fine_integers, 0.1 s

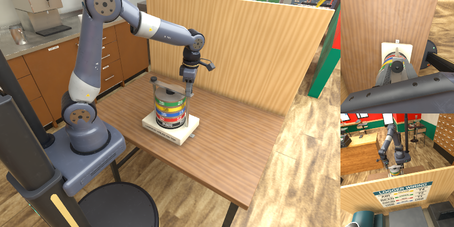R 443 -240 266, -1 1 -100, -93 -36 0, 39. Base. Camera -225 -607 758, 63 45 -63, 57 -82 -1
44305,-23971,26597,-25924,17702,189,3868,0,0,0

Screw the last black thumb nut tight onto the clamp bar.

44383,-23970,26540,-28597,13017,208,3868,1,0,1
